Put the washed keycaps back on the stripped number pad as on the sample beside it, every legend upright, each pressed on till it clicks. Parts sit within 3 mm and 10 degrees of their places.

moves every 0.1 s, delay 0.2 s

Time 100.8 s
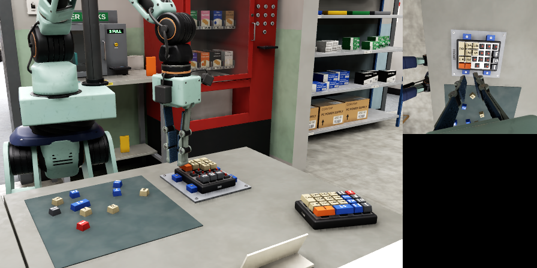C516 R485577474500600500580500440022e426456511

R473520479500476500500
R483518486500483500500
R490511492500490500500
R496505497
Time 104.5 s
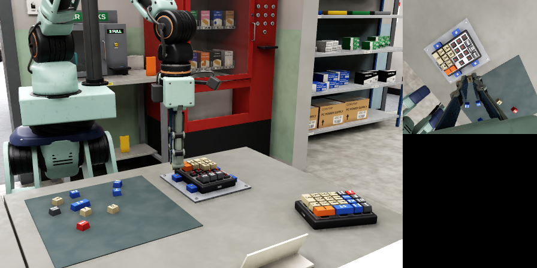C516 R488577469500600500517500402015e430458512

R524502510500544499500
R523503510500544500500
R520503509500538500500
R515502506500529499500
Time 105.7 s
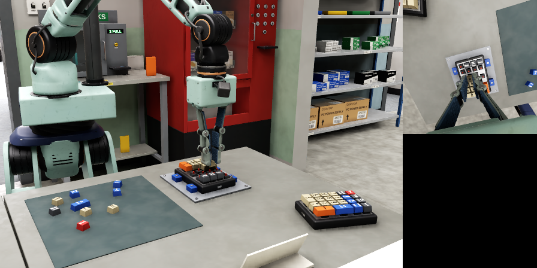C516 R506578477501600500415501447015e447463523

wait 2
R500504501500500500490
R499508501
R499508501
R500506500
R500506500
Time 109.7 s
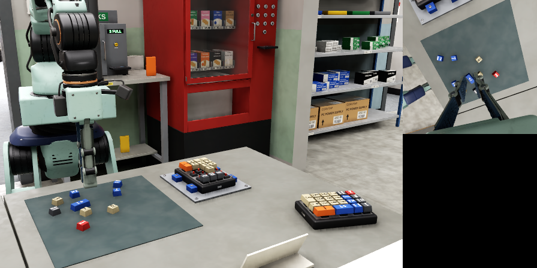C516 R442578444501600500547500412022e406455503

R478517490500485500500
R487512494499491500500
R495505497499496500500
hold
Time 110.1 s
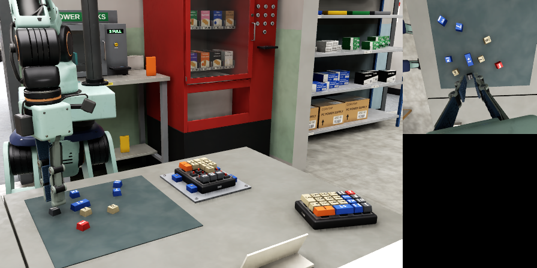C516 R429585437501600501571500430022e397459496

hold
hold
hold
R501504499
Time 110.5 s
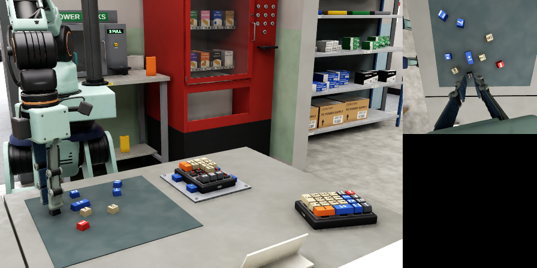C516 R428586436501600500573500431022e396460496

R501507499500499500500
R501507499
R500505500
R500503500
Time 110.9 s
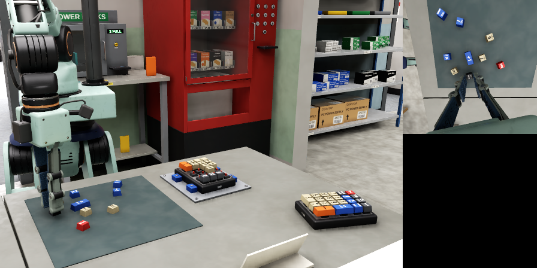C516 R428588436501600500573500432022e396461495

R500502500
hold
R500501500500500500489
hold
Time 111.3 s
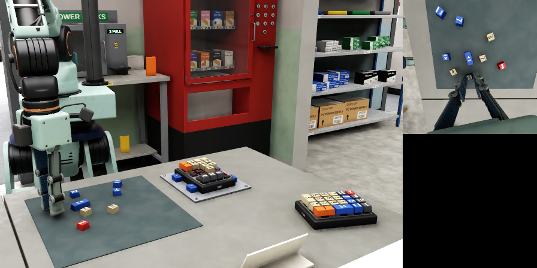C516 R428589436501600500573499432022e397461494

R500500500
hold
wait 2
R500494500
R501487501500501500500
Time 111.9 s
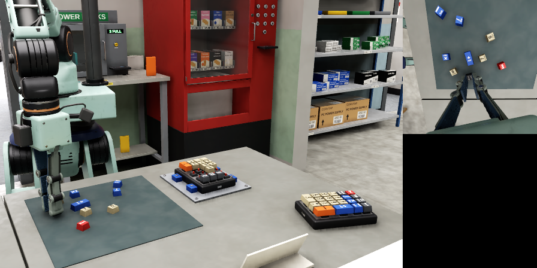C516 R428589436501600500573499432015e397461494

R507484503500507500500
R514485506500516500500
R523484510500526501500
R530482514500534501500
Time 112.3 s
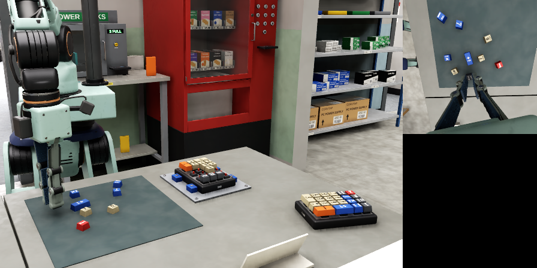C516 R429584437501600500570499428015e397459496

R535486516500540500500
R537493517501542500500
R538498517501544500500
R539499517500544500500
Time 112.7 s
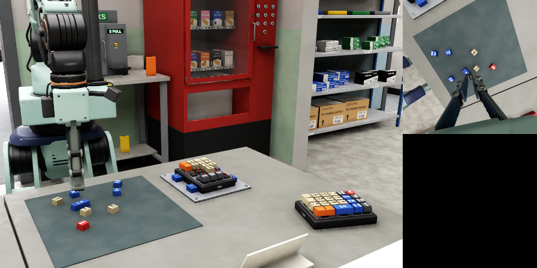C516 R441578442500600499528499404015e406455503

R539499518499544500500
R539500518499545499500
R538500517500545499500
R538500517500544499500
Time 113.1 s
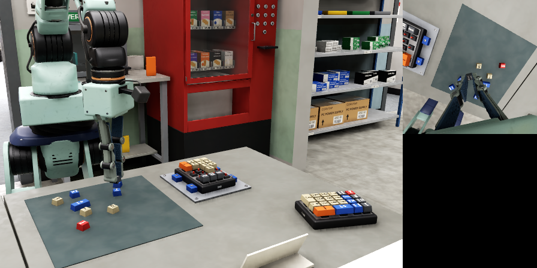C516 R458577451500600500463500407015e419455509

R538500518500544500500
R538500518500544500500
R538499518500544499500e530509519
R539499518500544499500e529510520
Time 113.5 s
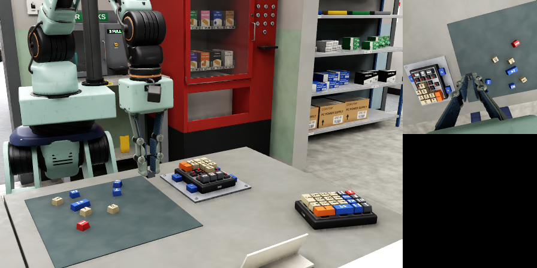C516 R475577459500600500413500452015e431457515

R539500518500544500500
R538500517500544500500
R538501517499544499500
R537502518499543499500
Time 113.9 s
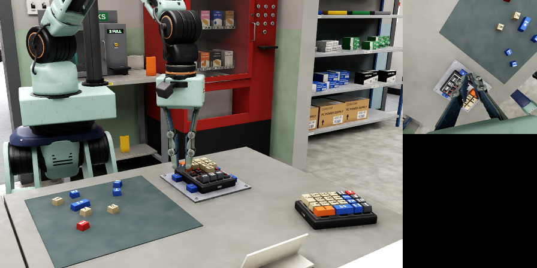C516 R492577467500600500401500517015e444461523

R532503515500537499500
R525503511500529499500
R518503508500520499500
R510502505500511499500
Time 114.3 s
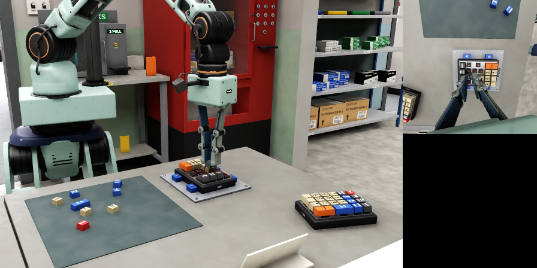C516 R507578474500600500430500571015e454467531

R504501502500505500500
R501500500500502500500
hold
hold
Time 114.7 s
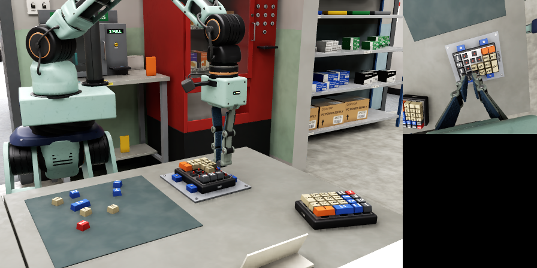C516 R512579477500600500447500585015e457470533

hold
hold
R499504500500500500490
R499508500
R500509500
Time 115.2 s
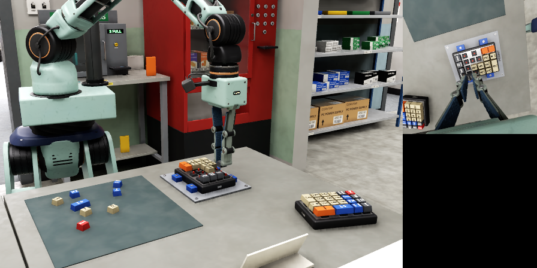C516 R512579476501600500447500585015e457470533

R500507500
R500506500
R500506500
R500507500
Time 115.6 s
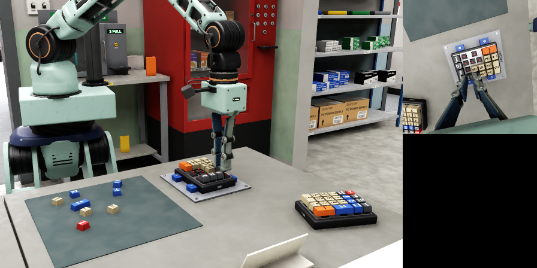C516 R512582476500600500447500585015e458472532

R500509500
hold
hold
R500504500
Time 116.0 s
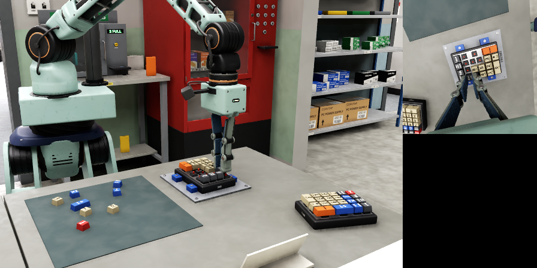C516 R512583477501600500447501585015e459472532

R500500500
hold
hold
R500499500500500500510
R500499500500500500507
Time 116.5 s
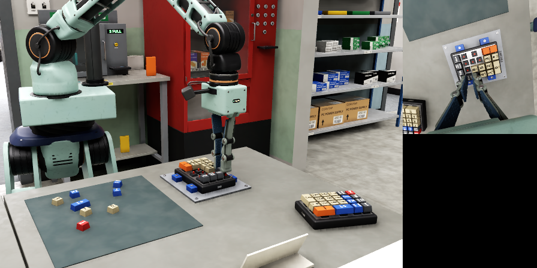C516 R512583477500600500447500585015e458472532

hold
R500500500
hold
hold
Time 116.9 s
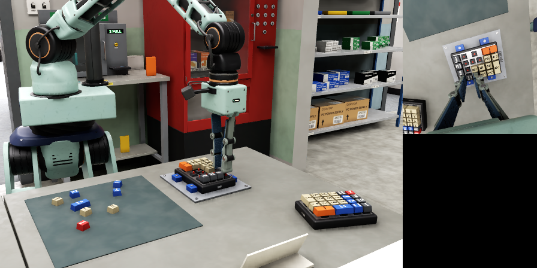C516 R512583477500600500447500585022e458472532

R500493500
R499487499
R493488494500499500500
R484495488500497500500
R474498479500495501500
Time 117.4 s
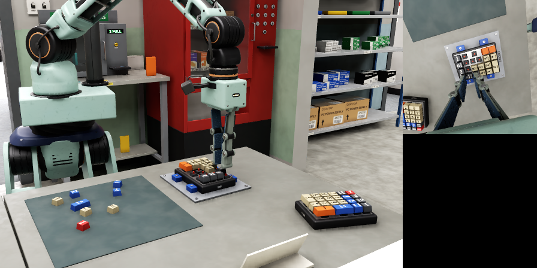C516 R512579476501600500447500585022e458470533

R467497473500494501500
R462498469500493500500
R458500466500492500500
R457500466500492500500
